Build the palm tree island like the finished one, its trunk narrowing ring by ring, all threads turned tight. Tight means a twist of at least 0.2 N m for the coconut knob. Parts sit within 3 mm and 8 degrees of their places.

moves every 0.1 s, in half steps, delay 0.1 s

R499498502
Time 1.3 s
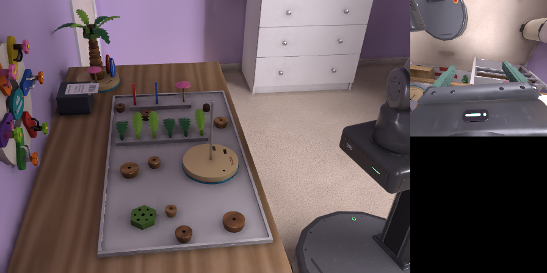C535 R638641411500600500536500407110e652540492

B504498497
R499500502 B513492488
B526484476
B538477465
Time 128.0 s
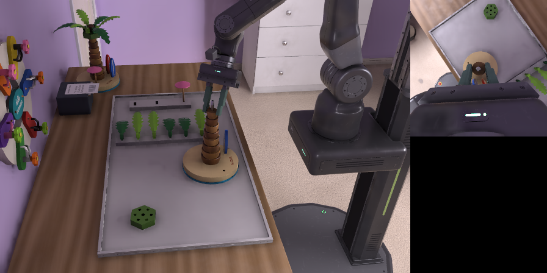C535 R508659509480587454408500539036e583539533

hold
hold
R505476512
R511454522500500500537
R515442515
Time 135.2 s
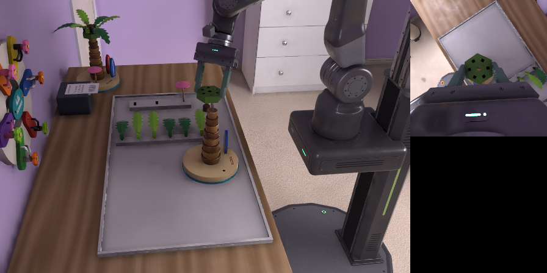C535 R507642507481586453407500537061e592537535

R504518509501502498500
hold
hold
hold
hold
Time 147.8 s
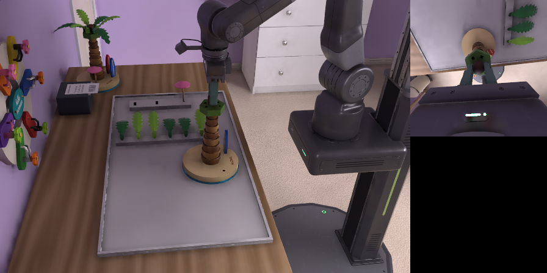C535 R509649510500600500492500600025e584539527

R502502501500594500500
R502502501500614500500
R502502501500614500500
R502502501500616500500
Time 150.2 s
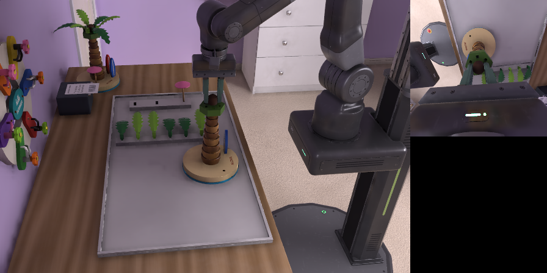C535 R508649510500600500400500503025e583539527

R501502498500610500510
R501502498500584500500
R501502498500554500500
R503502499500528500500
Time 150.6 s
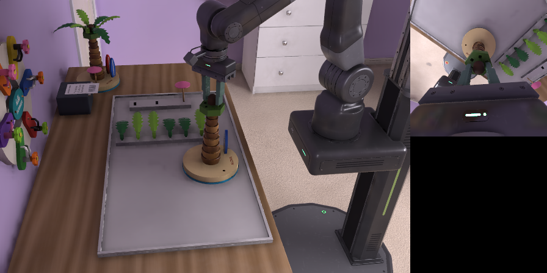C535 R508650510500600500425500566035e583539527

hold
hold
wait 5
R501500503
hold
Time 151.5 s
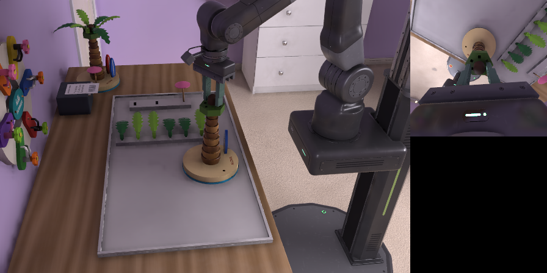C535 R509650510500600500430500571035e583539527

hold
hold
R502500501500454500500
R502500501500406500500
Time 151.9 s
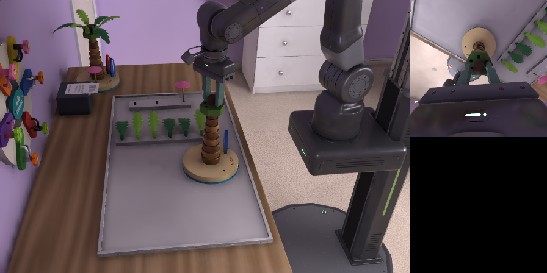C535 R509650510500600500428500569035e583539527

R502498501500386500500
R500498500500386500500
R500498500499386502500
R502500501500386500500
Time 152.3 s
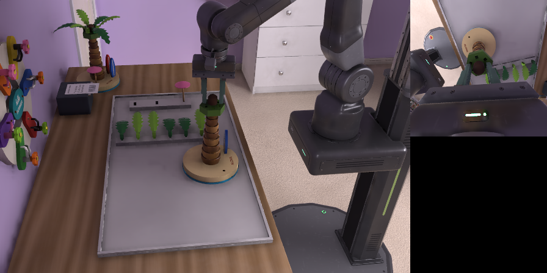C535 R508650510500600500400500494035e583539527

R502500501500386500500
R500500500500386500500
R502498501500386500500
R502498501500386500500
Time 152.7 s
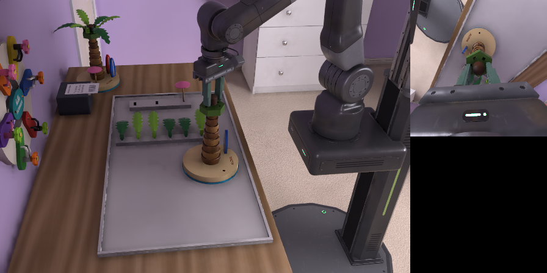C535 R508650510500600500438500422035e583539527

R502500501500386500500
R502500501500386500500
R502500501500386500500
R502498501500386500500
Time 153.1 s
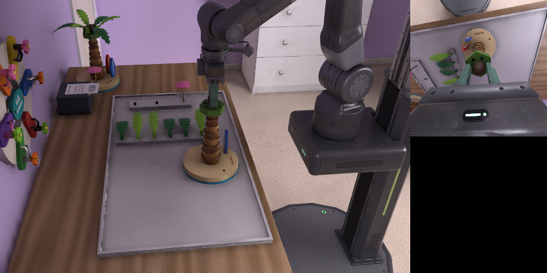C535 R509650510500600500516500401035e583539527

R500498500502384501500
R500500500502384501500
R502500501500386500500
R502500501500386500500
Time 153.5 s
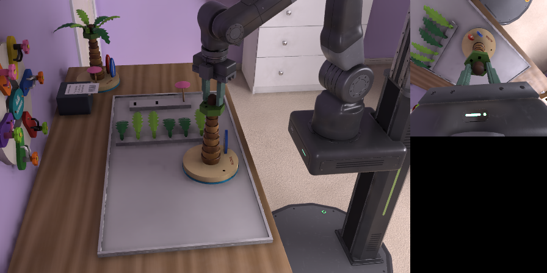C535 R509650510500600500585500447035e583539527

R502498501500386500500
R502498501500386500500
R500498500500386500500
R500500500500386500500
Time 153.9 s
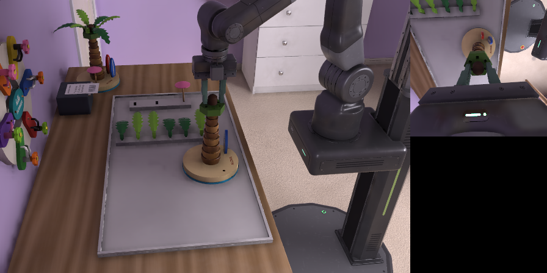C535 R509650510500600500596500527035e583539527

R502500501502386501500
R502500501502386501500
R502498501500386500500
R502498501500390500465
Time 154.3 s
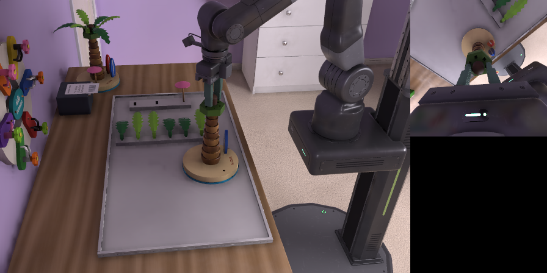C535 R509650510500600500544500590035e583539527

R501500503500416500500
R502500501500448500500
R500500500500476500500
R502498501500492500500
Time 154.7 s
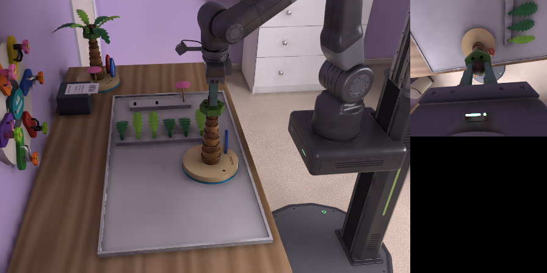C535 R509650510500600500492500600026e583539527

hold
hold
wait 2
R500498500500546500500
R500500500500594500500
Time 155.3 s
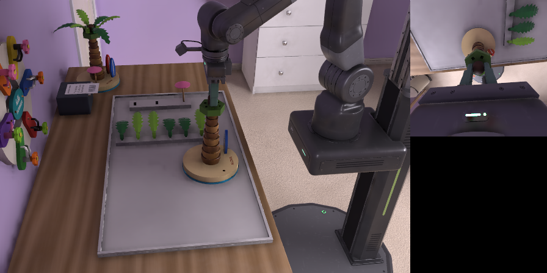C535 R509650510500600500494500600025e583539527

R502500501500614500500
R501500503499614502500
R501500503499614502500
R501500503500614500500
